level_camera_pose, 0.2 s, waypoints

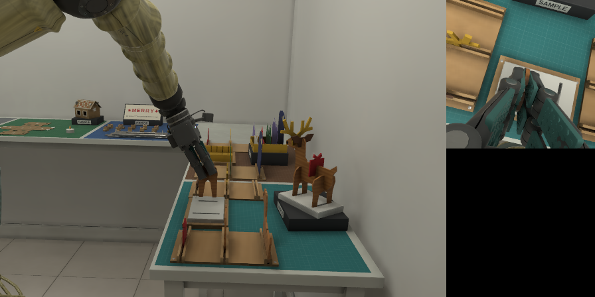R -38 323 995, 46 89 -1, -2 0 -100, 4. Camera 428, 1 25 97, 100 -3 0
R490581499546589499498500400004

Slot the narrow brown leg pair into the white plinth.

R491582498546589498498499400000
